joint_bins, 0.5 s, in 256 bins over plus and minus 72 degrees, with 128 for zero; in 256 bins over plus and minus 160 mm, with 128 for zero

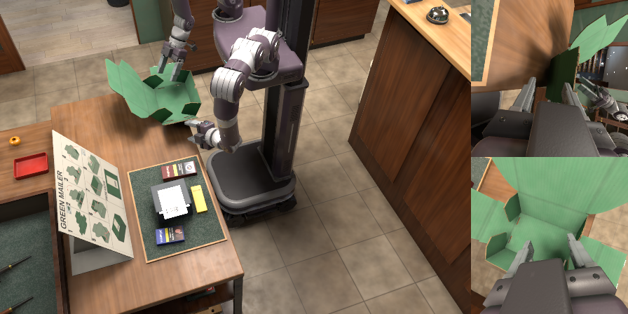R joints -18 21 31 133 -11 -40 1, 370 -56 117, 48 29 -83, 47 -88 -3, 70. L joints 49 67 8 117 -104 -63 64, 353 231 66, 45 -80 -41, -2 -46 89, 55. Torso joints 795. Base. Camera 559 1323 1270, -21 -59 -78, -94 33 0

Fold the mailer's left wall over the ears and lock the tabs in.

154 142 91 128 13 156 158 228 128 128 128 128 128 128 128 148 128 128 128 128
